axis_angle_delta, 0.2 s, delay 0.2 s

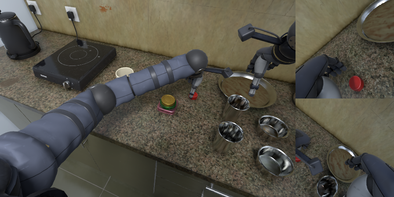R 599 -121 213, 0 0 -100, 100 0 0, 96, tips 15 -12 123, 21 106 124, 4 106 125, -13 107 122, -28 104 102. L 672 40 56, -1 0 -100, -100 0 1, 72, tips 15 -3 124, 21 -90 125, 4 -90 125, -12 -91 122, -27 -91 109. Camera 125 30 532, 64 26 -73, 38 -93 0

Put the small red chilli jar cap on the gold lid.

right position: 0.0 0.0 0.0
left position: 0.2 -0.2 -1.3; rotation: -0.37 -0.92 0.16 0.4; gripper: 7.2; thumb: 0.0 0.1 0.0; index: 0.0 -0.1 0.0; middle: 0.0 0.0 0.0; ring: 0.0 0.0 0.0; little: 0.0 -0.1 0.0
